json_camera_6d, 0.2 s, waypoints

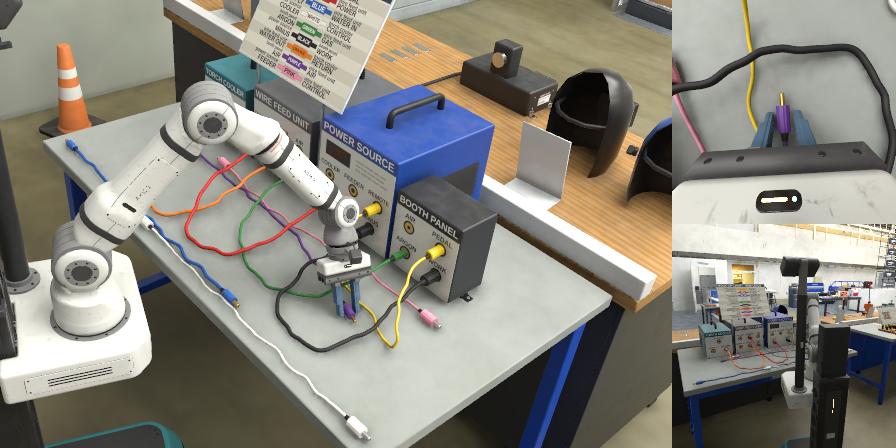R 26 188 1703, 9 96 25, -91 18 -37, 28. Base. Camera 1162, 7 -81 -59
{"arm": {"position": [0.026, 0.188, 1.703], "rotation": [0.398, 0.194, -0.897, -0.913, 0.181, -0.366], "gripper": 0.028}, "base": [0.000, 0.000, 0.000]}

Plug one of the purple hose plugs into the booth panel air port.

{"arm": {"position": [0.026, 0.188, 1.703], "rotation": [0.398, 0.194, -0.897, -0.913, 0.181, -0.366], "gripper": 0.000}, "base": [0.000, 0.000, 0.000]}
